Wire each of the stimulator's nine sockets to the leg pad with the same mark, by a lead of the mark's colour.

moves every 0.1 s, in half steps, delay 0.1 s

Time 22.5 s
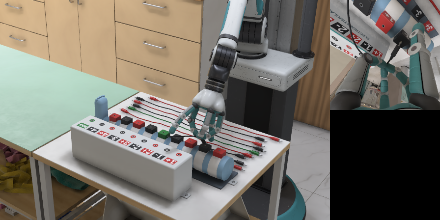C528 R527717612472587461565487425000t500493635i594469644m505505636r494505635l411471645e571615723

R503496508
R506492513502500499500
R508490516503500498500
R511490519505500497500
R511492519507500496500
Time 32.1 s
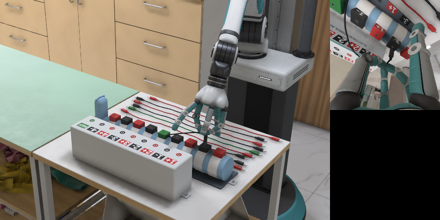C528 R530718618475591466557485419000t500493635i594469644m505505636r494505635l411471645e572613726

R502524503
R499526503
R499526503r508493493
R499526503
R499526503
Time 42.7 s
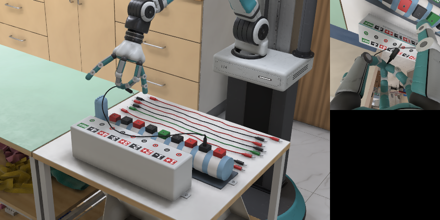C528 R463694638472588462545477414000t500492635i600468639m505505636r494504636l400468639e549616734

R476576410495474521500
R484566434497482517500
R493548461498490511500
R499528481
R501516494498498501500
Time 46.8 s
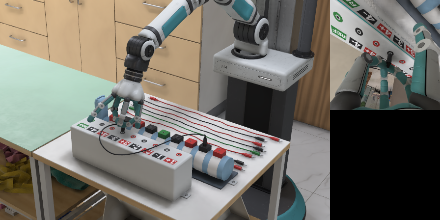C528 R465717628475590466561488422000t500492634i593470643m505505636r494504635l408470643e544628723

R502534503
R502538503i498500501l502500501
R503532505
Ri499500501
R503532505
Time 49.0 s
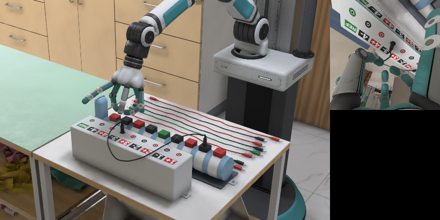C528 R466702628475591466561488422020t500483632i612463629m511515632r489515632l388464629e546624726

R500430522497524488500t500502499i500500501m499498499r501499499l500500501
R502450539494548480500t500505497i496501504m497496497r503496497l504501504
R504478555490570471500t500500501i499500500m500499500r500500501l501500500
R502500564489582466500t500498501i501500499m500500501
R503510568491588465500m501502502l496499497
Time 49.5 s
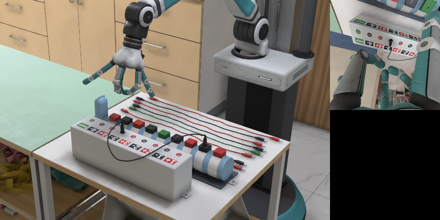C528 R466693639479593471511473404015t500485632i610464632m509512631r491513632l391465633e548618732

R504514570491592465500t500498501i504499496l498499498
R505512572492594467500l496499496
R506512570494594470500l498499498
R505512569495596472500
R505512569498596472500i502499498
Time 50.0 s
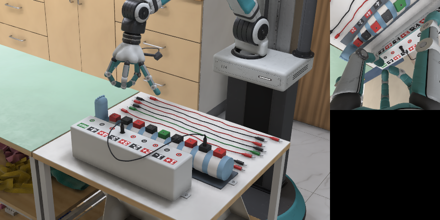C528 R468697658486597480426477437018t500483632i610464631m510514632r490514633l387463629e549614739

R504512570499596474500
R504512570500596478500i503499497
R505512572501596480500
R506512570504598481500
R504512570505598482500
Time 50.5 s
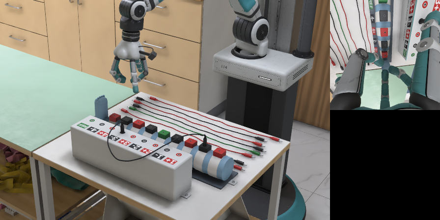C528 R469701678494599491403496522018t500483632i611464631m510514632r490514633l387463629e550611745

R504514570507598486500
R504516570508598487500
R505526569508598490500
R505540569509598492500
R505558569513598494500
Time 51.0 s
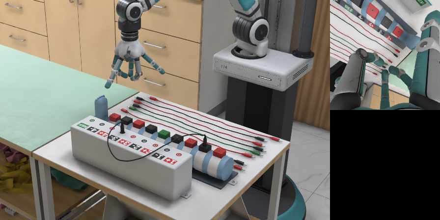C528 R471708697501600500460500592018t500483632i611464631m510514632r490514633l387463629e549609750

R505574569514598495500
R505586569515598497500
R505590569516596499500
R505592564516590502500
R504586555517580503500
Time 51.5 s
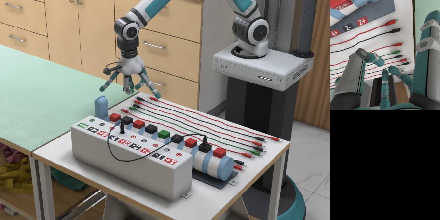C528 R472731715509599510548487587018t500483632i611464631m510514632r490514633l387463629e542613750

R502566539511556502500
R503544522507530503500
R502522511504514502500
R502510503
hold
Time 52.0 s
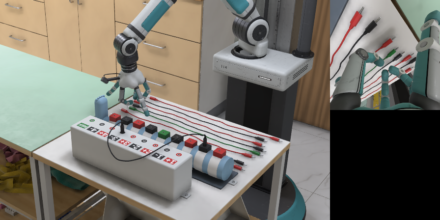C528 R472743721511598514571482568018t500483632i611464631m510514632r490514633l387463629e537617749

hold
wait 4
R501500502
R503500501
hold
hold
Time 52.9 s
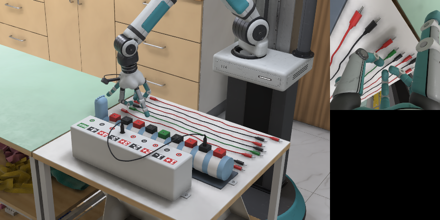C528 R473743721511598514571483568018t500483632i611464631m510514632r490514633l387463629e537617749

hold
R492508488497498499500
R484518477496496498500
R485528478498496497500
R490530485
R496530493498498501500
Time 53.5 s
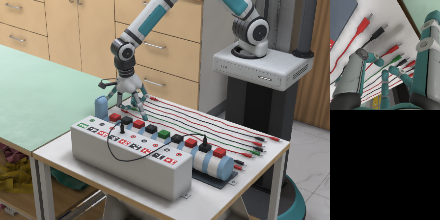C528 R470748717512598513569482570018t500483632i611464631m510514632r490514633l387463629e532623746

R500526500
R501520502
R501514502
R501508502
Ri502499498
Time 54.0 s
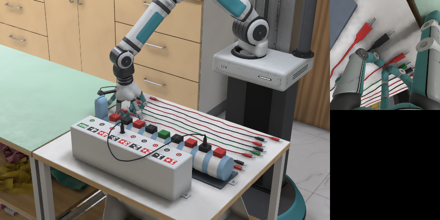C528 R469754716512599512568483571018t500483632i611464631m510514632r490514633l386463628e530625745

R503502501
Rt500502500m499499500r501499500
Rt500505500m498496500r503496500
hold
Rt500505500m497496500r503496500
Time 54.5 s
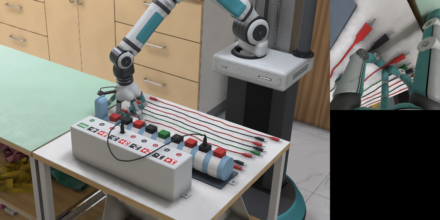C528 R469754716512599511568484571013t500486632i613464629m509512632r491512633l386463628e530625745

Rt500505500m497496500r503496500
Rt500505500m497496500r503496500
Rt500505500m497496500r503495500
Rt500505500m496496500r504495500
Rt500505500m495495502r505494501
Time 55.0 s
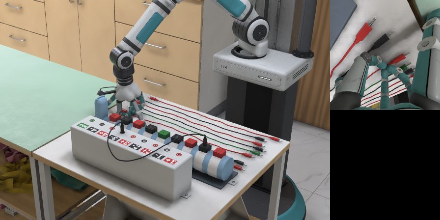C528 R469754716512599511568484571001t500493633i613464629m506507633r494507634l386463628e530625745

Rt500506499m495494500r505494499
Rt500502498m497497498r503497498
Rt500505495i499500500m495496496r505495496l502501501
Rt500508493i497501503m494494494r506493494l504501504
Rt500509493i494502506m493493494r507492494l506502505
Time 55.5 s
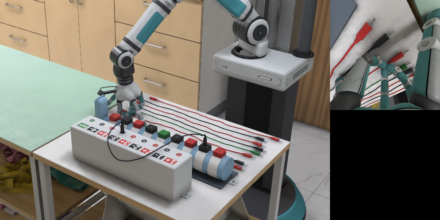C528 R469753716512599512568483571000t500493635i611464631m506505636r495506636l386463628e530625745

Ri493502506
R501498502i492502506l507502506
R504488502l510503508
R506476501i493502505l510503508
R508466497i494502504
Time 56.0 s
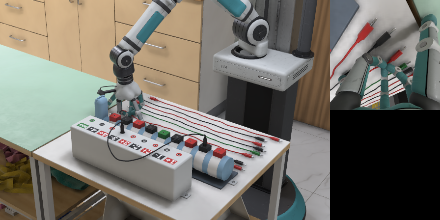C528 R469752716512599512569484571000t500493636i604466637m506505636r495505637l395466636e531623745

R512456492i494502504
R515454487i494502504
R510468491i493502504
Ri494502503
hold
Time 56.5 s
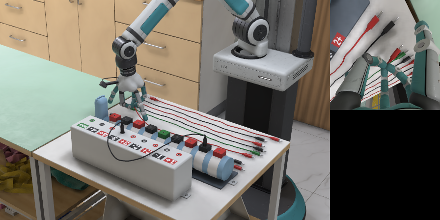C528 R472742714511599512568483571000t500493636i595469642m506505636r495505637l403468642e536619746

Ri496502502
Ri496501502
R501496502l497499498
R501478502t500508493m494494494r506494494
R503456498499496498500m494494495r506495495
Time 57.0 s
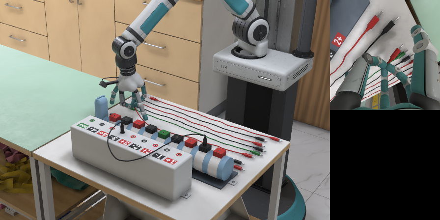C528 R472742714512599512568483571000t500493636i589471645m506505636r495505637l403468642e536619746

R510426486494480499500t500507494i502500499m494495495l497499498
R519402471490462499500i503499498l497499497
R530390455484442498500i505499498m495495496l496499497
R539392443482426498500i505499498r505495496l496499497
R547402437480416499500i504499498
